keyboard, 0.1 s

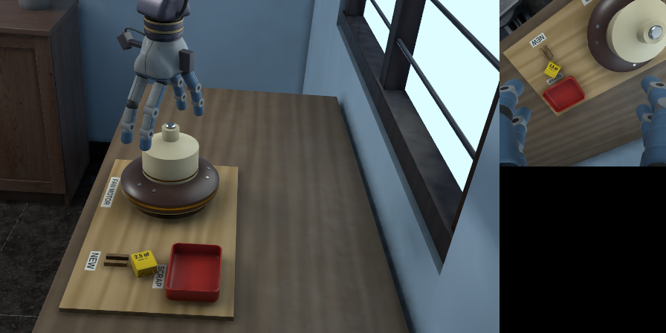R -109 450 852, 0 100 0, 50 0 87, 126, tips 18 -74 147, 18 74 147, -18 74 147, -18 -74 147. Camera 1523, 4 53 85, 100 -7 0

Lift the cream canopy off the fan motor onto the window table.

> a1 f3 w17 e8
